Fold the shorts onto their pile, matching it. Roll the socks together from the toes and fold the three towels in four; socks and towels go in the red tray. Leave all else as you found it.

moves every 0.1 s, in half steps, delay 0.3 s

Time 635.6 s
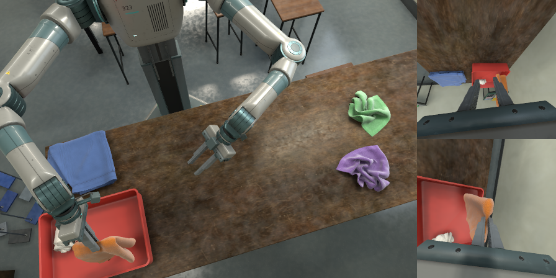C566 R400733257513588455524453415009e339666355 L475742326437567462552500414039e565701424

R508536484
R507536481
R506534485
R499534502
R496532522
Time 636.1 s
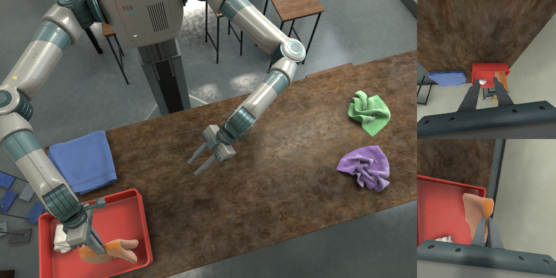C566 R400743254513589455524453415009e342671354 L475742326437567462552500414039e565701424

R491530535
R489532539
R487532538
R492532538
R490534537502498501500
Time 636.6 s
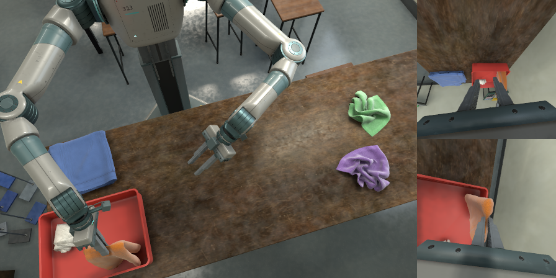C566 R401752255513588455524453415009e342675354 L475742326437567462552500414039e565701424

R492536538
R489538539504500501500
R489538539504500501500
R492538538
R492536538504498501500
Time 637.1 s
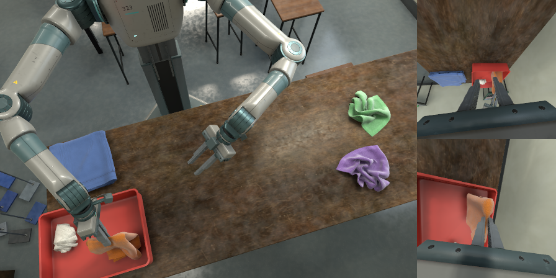C566 R398760262513589456525454415009e336677356 L475742326437567462552500414039e565701424

R490536537504498501500
R490538537504498501500
R490540537504500501500
R492538538504500501500
R489538539504500501500e497512503
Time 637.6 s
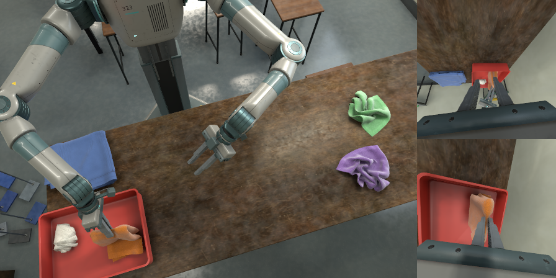C566 R396769270513590458525456414009e331681358 L475742326437567462552500414039e565701424

R491538539506498502500
R490536537506498502500
R493536536507498503500
R491536535507500503500
R491536535509500504500
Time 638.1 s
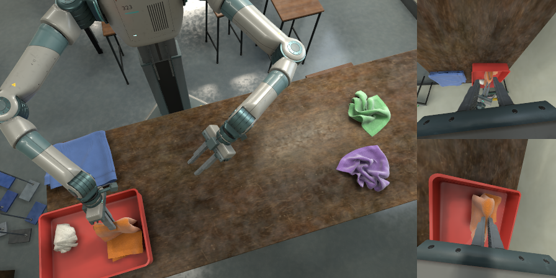C566 R393778278512591460525459412009e328684360 L475742326437567462552500414039e565701424

R490536537507500503500
R491534535507500503500
R491536535507500503500
R491536535509500504500
R492536538510500502500
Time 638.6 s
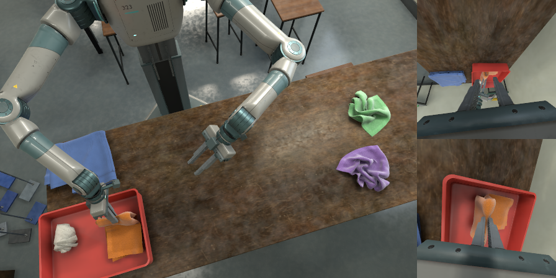C566 R392787285510593466526464410009e327687360 L475742326437567462552500414039e565701424

R493534536508500501500
R493530529507500503500
R493524523507500503500
R495520518507500503500
R495520518507500503500
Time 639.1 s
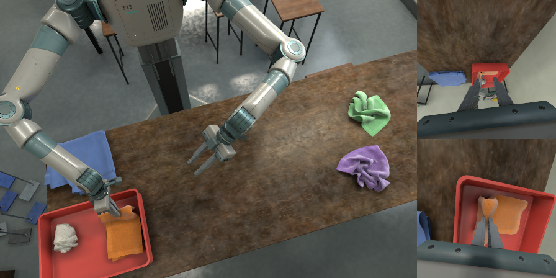C566 R390795293509595471526470408009e326690362 L475742326437567462552500414039e565701424

R497522518507500503500
R498520516507500503500
R498514512
hold
hold
